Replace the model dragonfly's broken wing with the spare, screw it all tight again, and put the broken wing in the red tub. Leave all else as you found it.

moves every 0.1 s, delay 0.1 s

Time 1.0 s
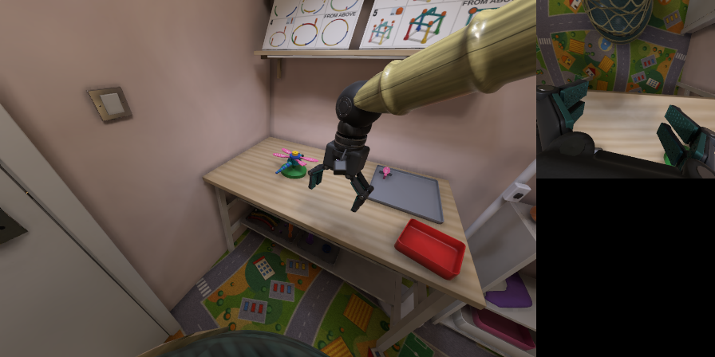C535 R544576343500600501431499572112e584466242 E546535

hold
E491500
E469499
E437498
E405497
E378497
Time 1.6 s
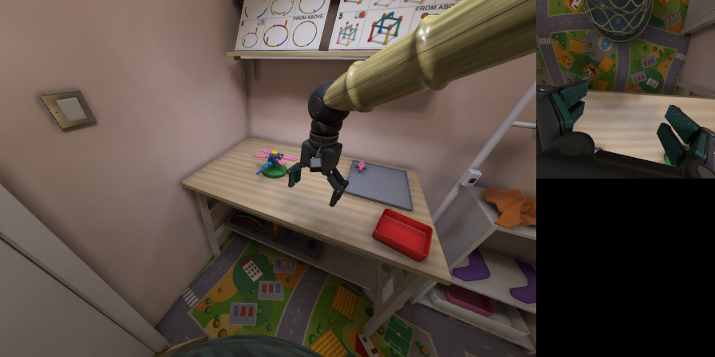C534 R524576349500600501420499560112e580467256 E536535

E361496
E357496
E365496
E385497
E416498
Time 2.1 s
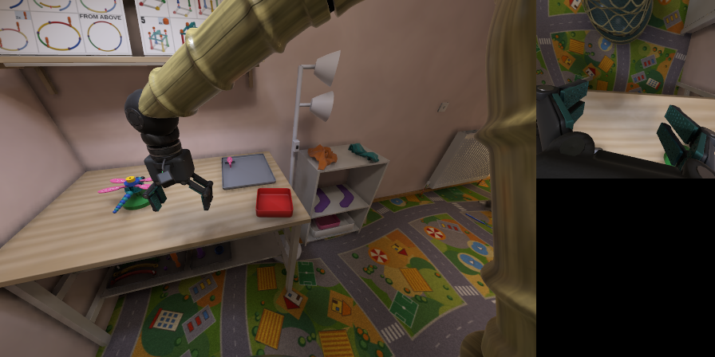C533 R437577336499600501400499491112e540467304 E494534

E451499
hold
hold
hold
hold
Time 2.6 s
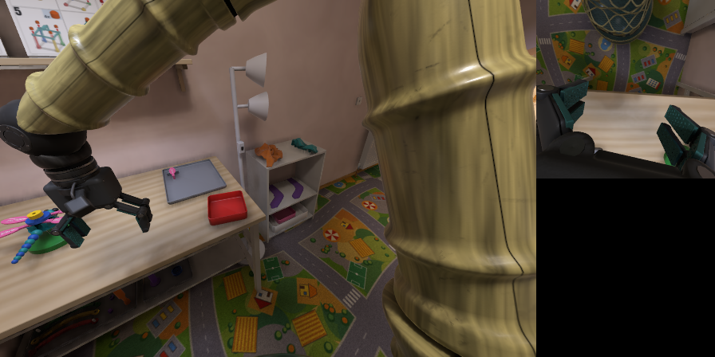C533 R414577319499600501405499468112e522467312 E481533

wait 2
B500500501
B502500507
B504500518
B506500531
R499500499 B509500542
R499500499 B511501552
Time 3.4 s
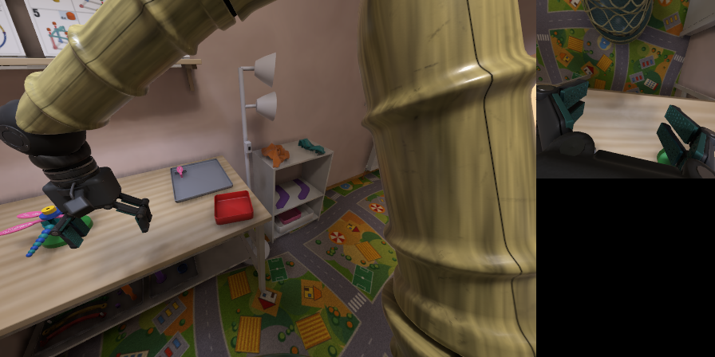C533 R414577319499600501405499468112e522467312 E481533

B513501561
R499500499 B514501567
B515501572
R499500499 B516501575
B517501575
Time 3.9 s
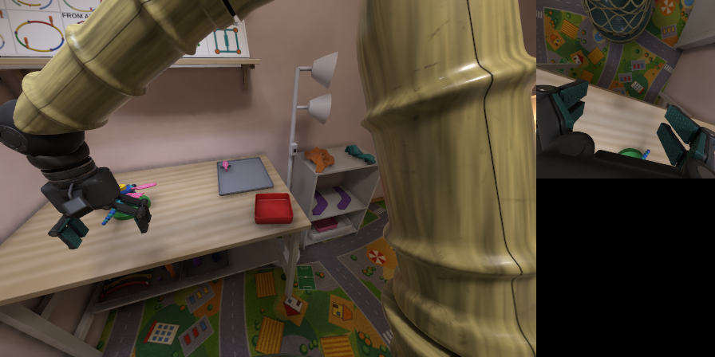C533 R413577318499600501405499468112e522467312 E481533

B516501573
B515501570
B514501565
B512501557
B510501547
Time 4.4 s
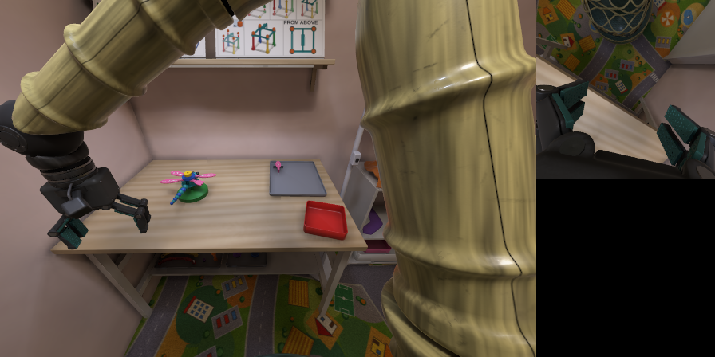C533 R413577318499600501405500468112e522467312 E481533

R501499500 B508500536
B505500524
R501500501 B503500513
R502500500
hold
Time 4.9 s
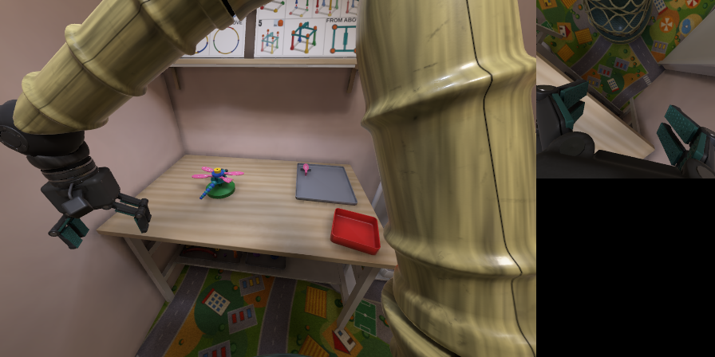C533 R413577319499600501405500468112e522467312 E481533

hold
hold
R500500502500500500460
R503500510500503500460
R505501521499507499460
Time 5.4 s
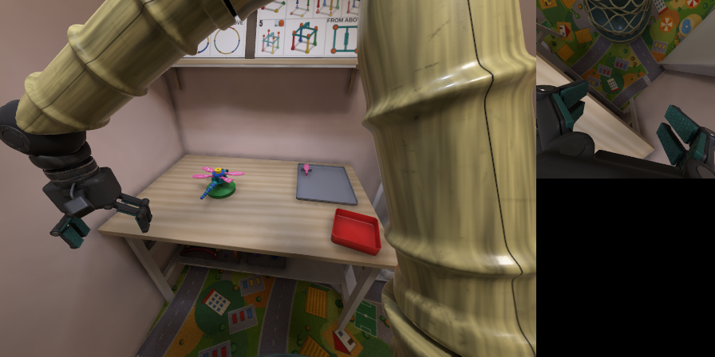C533 R414577319499600501405499468108e522467312 E481533

R508502534499511499463
R510502544500516500500e506503508
R512502548501520500500e506503507
R512502550501523500500e502502505
R511502550501526500500e499502503
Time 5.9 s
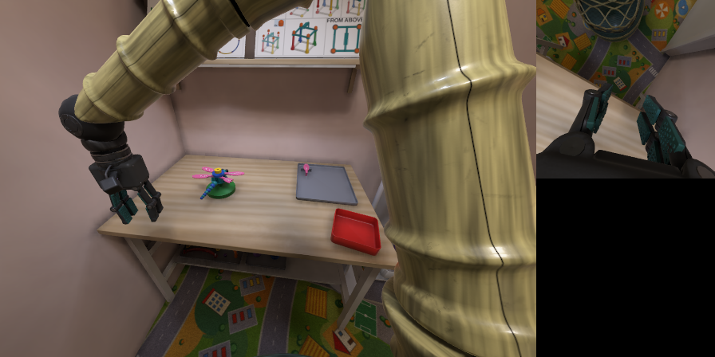C533 R419578339500600500400500493052e525469316 E481533

R511502550501528500500
R512503550501529499500
R512504550501530499500e492504503
R511504549501530500500
R512504550501530500500
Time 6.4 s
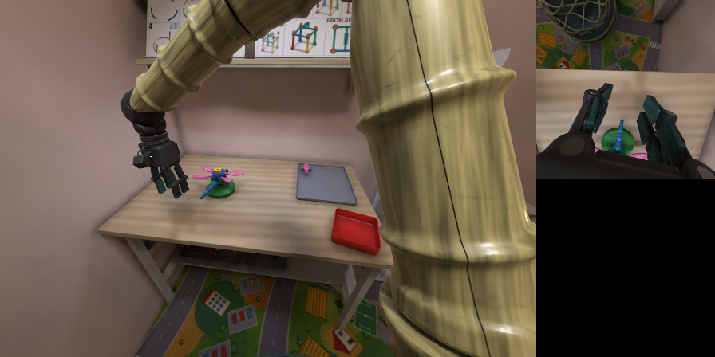C533 R426580367500600500411500545052e523471318 E481533

R511504550501530500500
R510506550501530500500e487510510
R511507550501529500500e488512513
R512507550501528500500e487513513
R511506549501526500500e486516514
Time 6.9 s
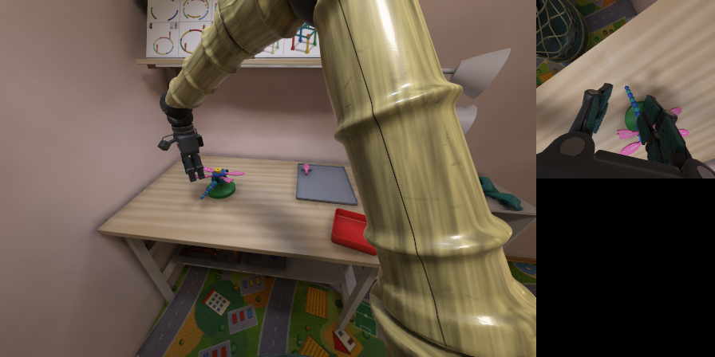C533 R433583394500600499450501586052e516476323 E481533

R511506549501523500500e487518517
R511507548501520500500e489520519
R510506545501517500500e491520520
R508505534501512500500e494516516
R505503522501507500500e496511510
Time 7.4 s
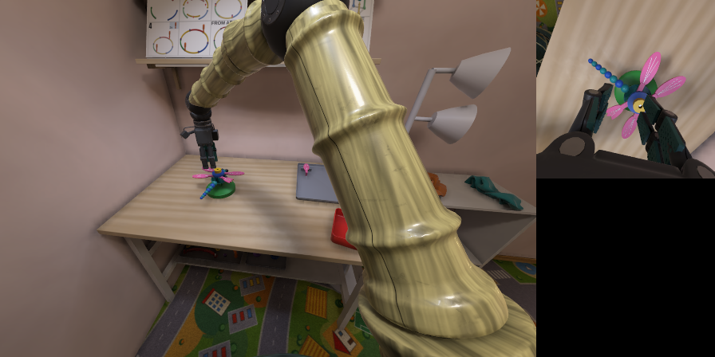C533 R439586421500600499490501599052e510486334 E481533

R502501510e497506505
R500500503501501500500e499501501
hold
hold
hold
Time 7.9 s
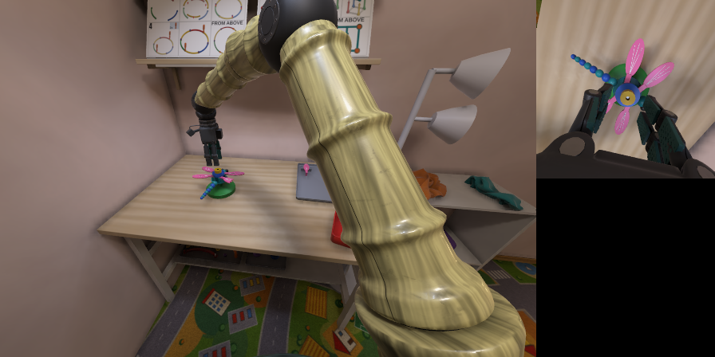C533 R441587427500600500497500600052e509489337 E481533

hold
R499499499
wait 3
R502508503500507499500
R503517505500515499500
R502524504500520500500
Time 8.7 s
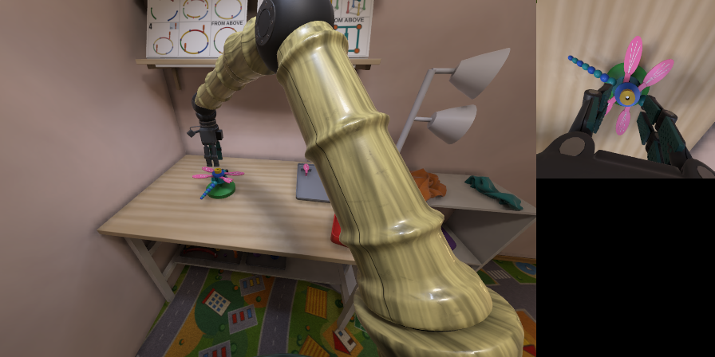C533 R441590428500600500505500600052e508490337 E481533

R502525502500520500500
R501519501500512500500
R500512500
R500506499
R500502499501500500460
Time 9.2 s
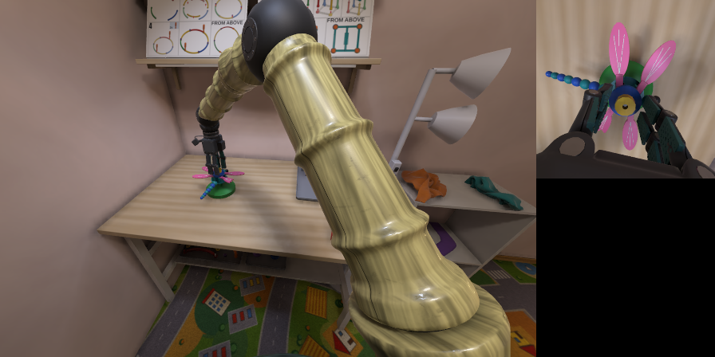C533 R442600429500600500527500596052e503493337 E481533

R500500500500500500460
R500499500500500500460
R500500500500500500471
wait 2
R500501500
R500503500500496500500e505501504
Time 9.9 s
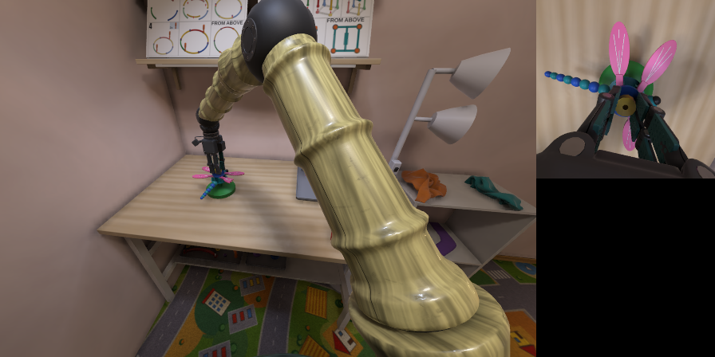C533 R442600429500600500527500596027e503493337 E481533

R500503500500477500500e514503510
R500503500500456500500
R500503500500447501500
R500503500499445501500e529509520
R500503500499445501500
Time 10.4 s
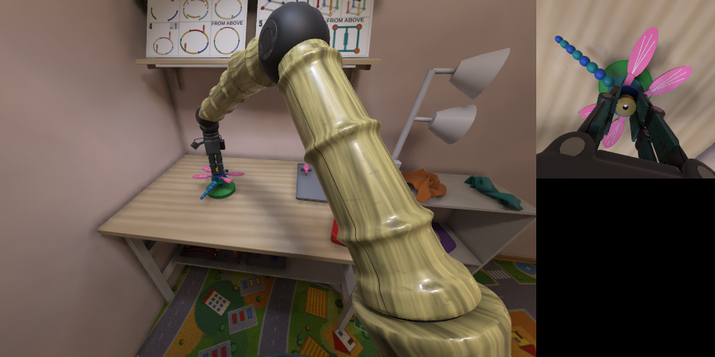C533 R442600429501600500473500596027e511495343 E481533

R500503500499445501500e527513520
R499503500499444500500
R499503500499445500500e524516519
R499503500499445501500
R499503500499445501500
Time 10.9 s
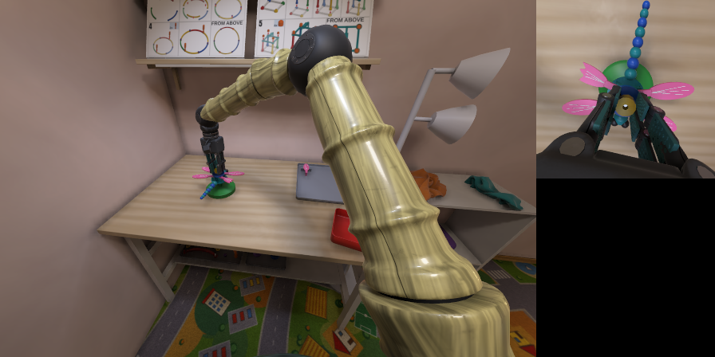C533 R442600429501600501403500525027e524501352 E481533

R498503500499444500500e518518516
R498503500499444500500
R498503499499445501500
R498503499499445501500e516519514
R498502499499445501500
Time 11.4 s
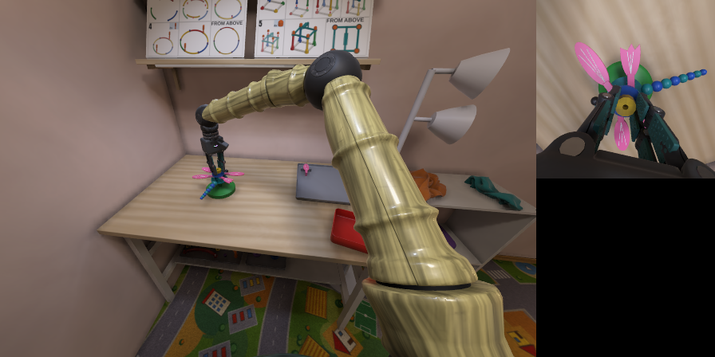C533 R442600429501600501430501428026e534509359 E481533

R498502499499444501500e514520513
R498502499498444501500
R498502499498445501500
R498501499499446501500e510518511
R498501499499447501500
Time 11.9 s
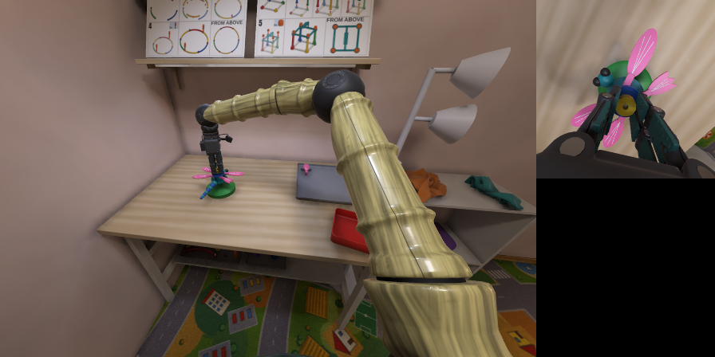C533 R442600429501600501527501404026e540517365 E481533

R498501499498448501500e508518509
R498501499498447500500
R498501499499447500500e505517508
R498500498499447500500
R498500498499448500500
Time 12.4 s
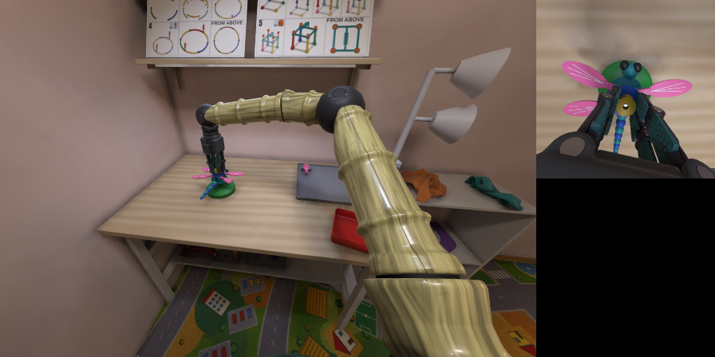C533 R442600429500600501596500470026e545526369 E481533

R498500498499448500500e504515506
R498500499499461500500
R499500499499482500500
hold
hold
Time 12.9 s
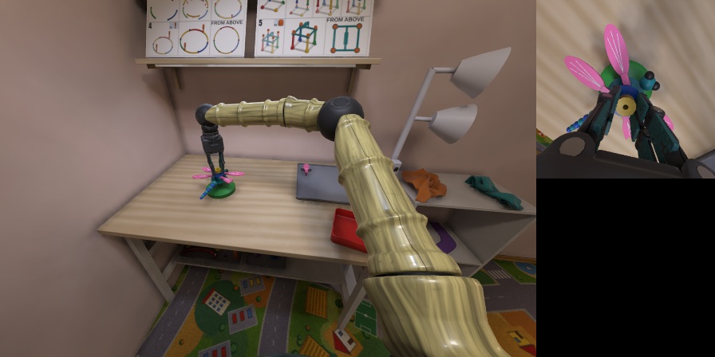C533 R442600429500600501590499543026e547531372 E481533

R498500498499500500514
hold
R499500499
hold
R500500500500505500500
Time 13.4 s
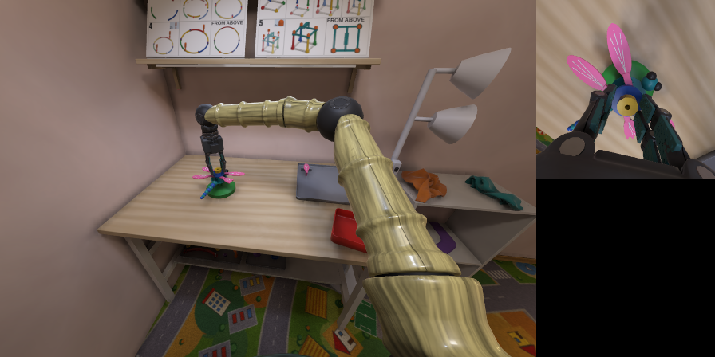C533 R442600429500600500590500543041e547531372 E481533

R500500500500524500500
R500500500500542500500e498491496
R500499499501549500500
R500500499501551499500e496488495
R499499500500551500500
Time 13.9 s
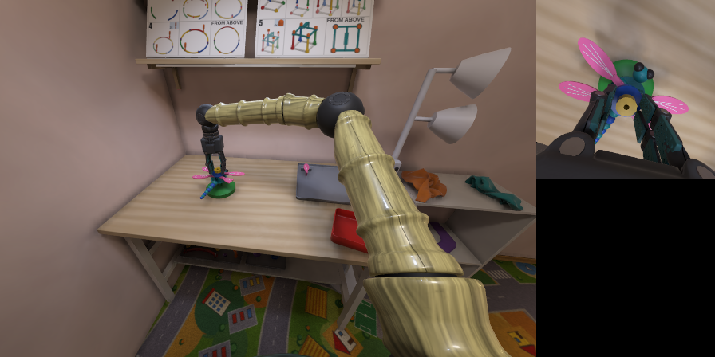C533 R442600429500600500600500491041e546527370 E481533

R500499500500551500500
R501499500500551500500e494487494
R500499499500551499500
R500500500500551499500e492487493
R499499500501551500500
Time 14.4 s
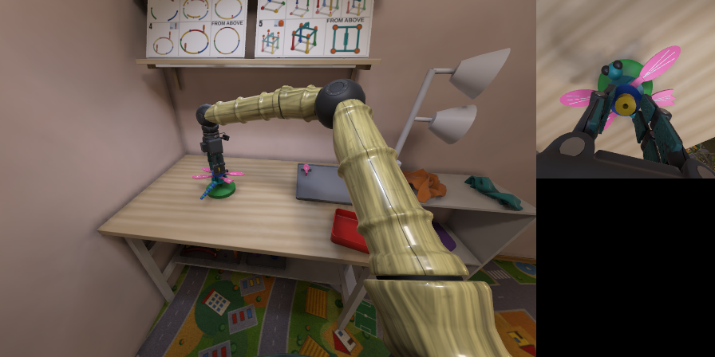C533 R442600429500600500547500412041e542520367 E481533

R500499500501551500500
R500500500500551499500e490487491
R500500500500551499500
R500500500500551500500
R500498499501551500500e488485489
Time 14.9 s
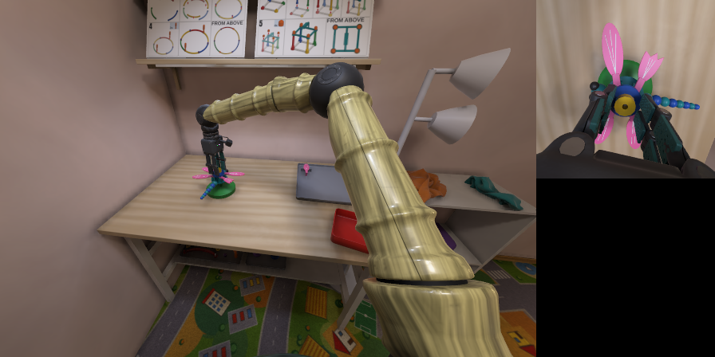C533 R442600429500600500453500412041e537512362 E481533

R500499499500550499500
R500500501500551500500
R500499501501551500500e485486488
R500499499500551499500
R500500499500551500500
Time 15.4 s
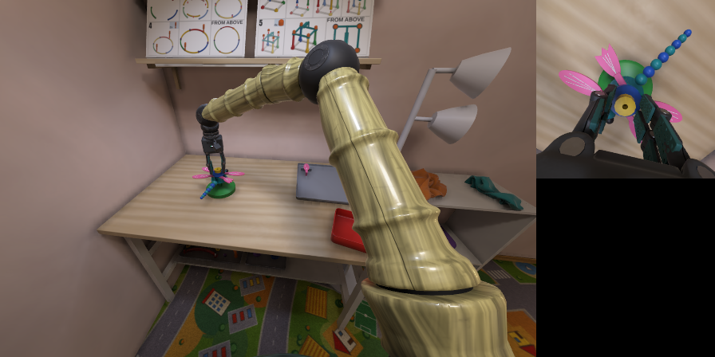C533 R442600429500600500401500490041e529504355 E481533

R499499500501551500500e482487486
R500499500500551499500
R501500500500550499500
R500500500500546500500e481490486
R500498500501527500500
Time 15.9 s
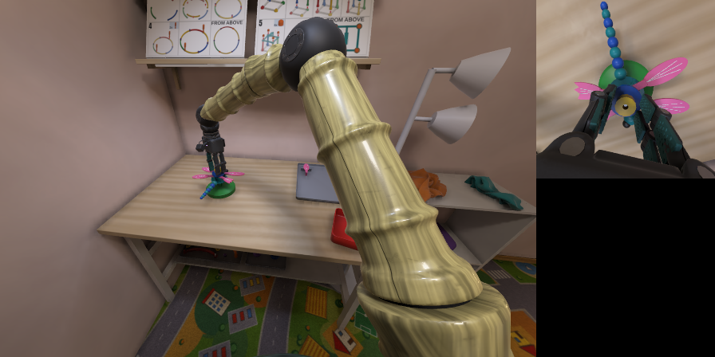C533 R442600429500600500436500577041e517497347 E481533

R500499500
R500501500500501500500
R499501500500500500460
R500500500
hold
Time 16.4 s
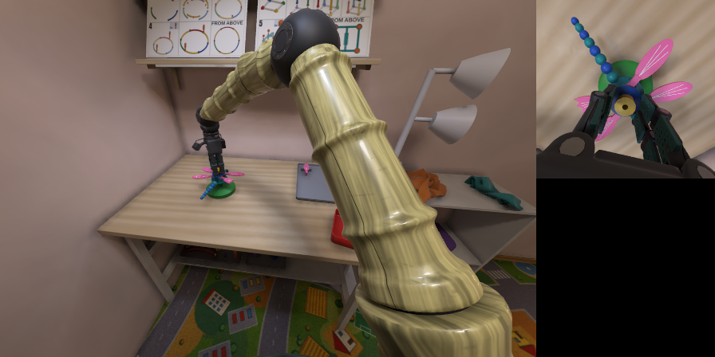C533 R442600429500600500457500590041e514496345 E481533

hold
hold
R500500500500486500500
R500500500500464500500e517508513
R500500500499450500500
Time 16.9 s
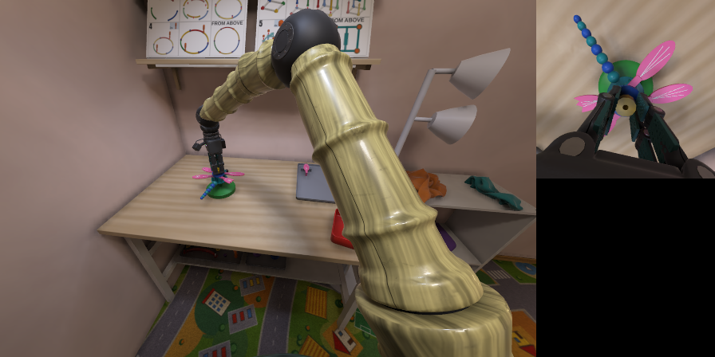C533 R442600429500600500449500586026e516496345 E481533

R500500500499447500500
R499500500499446500500e523515517
R499500500499446500500
R499500500499446501500
R499500500499447501500e519517516
